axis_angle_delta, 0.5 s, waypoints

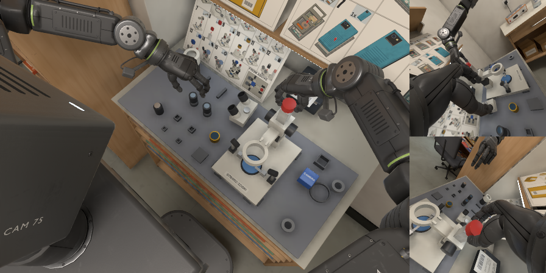R 545 -20 253, -1 0 -100, -9 100 0, 32, tips 12 15 105, 21 59 106, 6 60 106, -8 34 55, -18 33 50. L 404 190 269, 9 -24 -97, -37 89 -26, 59, tips 13 -3 104, 20 -75 106, 5 -75 105, -8 -34 55, -17 -33 50. Base. Camera 144 -141 883, 28 32 -91, 68 -73 -5

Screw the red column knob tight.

right position: 0.0 0.0 0.0; rotation: 0.02 -0.01 -1.00 51.4; gripper: 1.3; thumb: 0.3 2.2 -0.5; index: -0.2 -0.9 -0.3; middle: -0.1 -1.2 -0.5; ring: 0.0 0.0 -0.3; little: 0.1 0.1 -0.2
left position: 0.0 0.0 0.0; rotation: 1.00 0.06 -0.04 0.1; gripper: 5.9; thumb: 0.0 0.1 0.0; middle: 0.0 0.0 0.0; ring: 0.0 0.0 0.0; little: 0.0 0.0 0.0
base: 0.0 -0.1 0.0
